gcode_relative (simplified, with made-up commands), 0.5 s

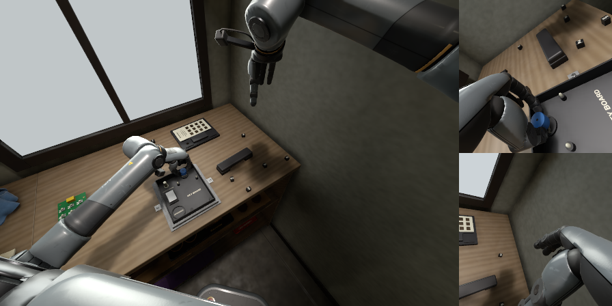R 606 36 380, 0 0 -100, 100 0 0, 96, tips 17 -13 122, 29 106 123, 6 107 125, -18 107 121. L 517 291 45, 0 0 -100, -85 52 0, 10, tips 17 -28 123, 25 -65 125, 6 -45 65, -13 -42 58. Base. Head 11 48. Camera 128 16 642, 65 13 -75, 20 -98 0

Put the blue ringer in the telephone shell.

T2 G91 G1 X-1.1 Y-0.3 Z-7.0 A-0.5 B-0.1 C0.0 S0.0
